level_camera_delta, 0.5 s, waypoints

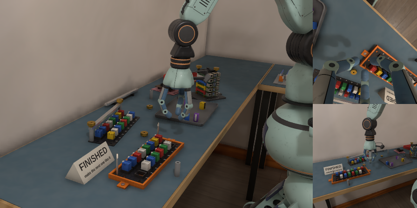R 79 370 953, -1 100 -1, -33 -1 -94, 27, tips 0 -22 147, 18 11 147, -18 10 146. Base. Camera 465, 2 34 94, 100 -5 0

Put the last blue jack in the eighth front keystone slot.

R549512646501479500501t500500500i501501500m499500501 B500500500
